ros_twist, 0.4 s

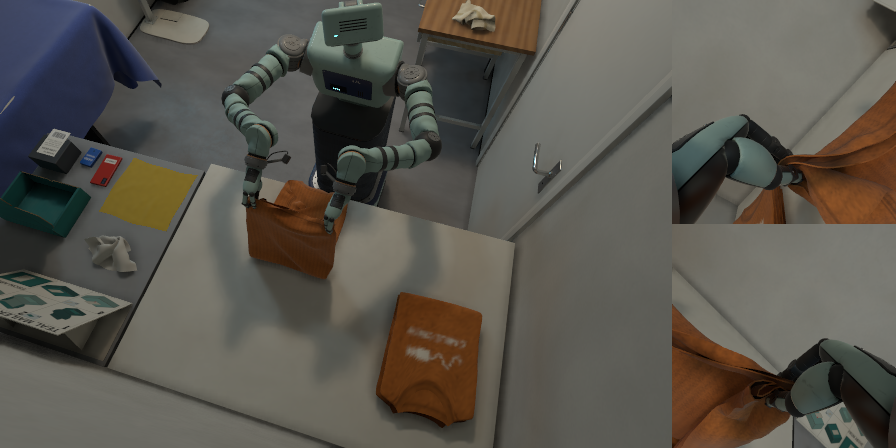R 741 -105 281, 34 0 -94, 94 0 34, 0, tips 13 30 105, 17 42 105, 2 42 105. L 743 135 281, 34 0 -94, -94 0 -34, 0, tips 13 -30 106, 18 -42 106, 6 -43 106. Base. Camera 1178 291 1315, -40 -13 -91, -32 95 1

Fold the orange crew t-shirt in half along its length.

right_twist: {linear: {x: -0.008, y: 0.000, z: 0.005}, angular: {x: 0.00, y: 0.00, z: 0.00}}
right_gripper: {position: 0.000}
right_thumb: {thumb_x: 0.000, thumb_y: 0.000, thumb_z: 0.000}
right_index: {index_x: 0.000, index_y: 0.000, index_z: 0.000}
right_middle: {middle_x: 0.000, middle_y: 0.000, middle_z: 0.000}
left_twist: {linear: {x: -0.007, y: 0.000, z: 0.005}, angular: {x: 0.00, y: 0.00, z: 0.00}}
left_gripper: {position: 0.000}
left_thumb: {thumb_x: 0.000, thumb_y: 0.000, thumb_z: 0.000}
left_index: {index_x: 0.000, index_y: 0.000, index_z: 0.000}
left_middle: {middle_x: 0.000, middle_y: 0.000, middle_z: 0.000}
cmd_vel: {linear: {x: 0.000, y: 0.000}, angular: {z: 0.000}}
